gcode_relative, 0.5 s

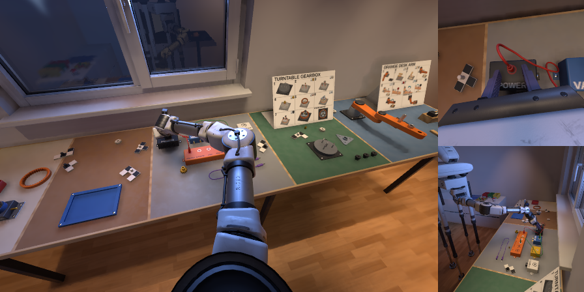R 884 408 823, 53 36 -77, 56 -83 0, 44. Base. Head 10 44. Camera 251 14 1411, 71 12 -69, 17 -98 0

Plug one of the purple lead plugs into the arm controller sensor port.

G91 G1 X-33.6 Y-31.5 Z55.3 A-5.1 B1.5 C4.0 S43.5
